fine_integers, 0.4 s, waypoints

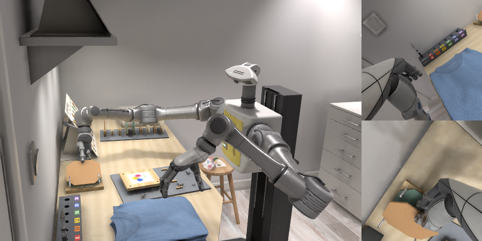R 796 -150 82, -1 93 -37, 3 -37 -93, 0, tips 17 41 134, 26 57 135, 7 57 135, -11 46 60. L 489 465 229, 0 0 -100, -100 0 0, 104, tips 9 10 133, 25 -112 135, 7 -113 135, -11 -113 131. Base. Camera 777 1434 772, -26 -92 -30, -96 26 2
79608,-15011,8185,-19542,-325,-60,0,1702,4099,13357,2584,5678,13535,683,5671,13488,-1119,4645,6007,48947,46456,22937,22197,-22190,4,10370,877,991,13309,2490,-11246,13485,651,-11256,13531,-1137,-11325,13128,0,0,0

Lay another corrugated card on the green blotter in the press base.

79654,-15070,7791,-19479,-306,-97,0,1602,5206,12972,2395,5088,13281,631,5123,13217,-1117,4632,6035,48957,46449,22932,22199,-22193,-15,10370,877,989,13310,2490,-11247,13484,652,-11256,13531,-1137,-11325,13128,14,2,-4
